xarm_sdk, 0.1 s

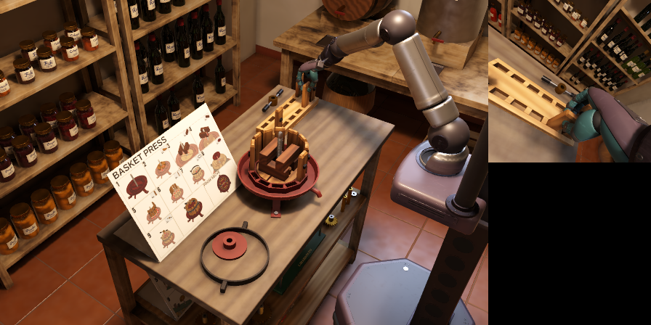R 644 -173 110, 0 0 -100, 100 3 0, 9, tips 15 36 123, 23 61 124, 6 60 125, -10 41 57, -21 41 52. Base. Camera -141 1279 1119, 46 -61 -65, -80 -60 0
arm.set_servo_cartesian([644.2, -173.4, 110.4, 180.0, 0.1, 91.6])
arm.set_gripper_position(83)
arm.move_thumb(15.2, 36.1, 123.2)
arm.move_index(23.1, 60.8, 124.4)
arm.move_middle(5.8, 60.1, 124.6)
arm.move_ring(-9.5, 40.7, 57.5)
arm.move_little(-21.4, 40.8, 52.2)
base.move(0.0, 0.0, 0.0)

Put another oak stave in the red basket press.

arm.set_servo_cartesian([643.4, -173.6, 136.9, 179.5, 0.1, 92.1])
arm.set_gripper_position(0)
arm.move_thumb(16.4, 49.1, 118.4)
arm.move_index(22.3, 54.8, 122.5)
arm.move_middle(5.5, 53.2, 122.0)
arm.move_ring(-10.5, 41.7, 56.7)
arm.move_little(-21.1, 40.9, 51.9)
base.move(-0.1, 0.1, 0.0)
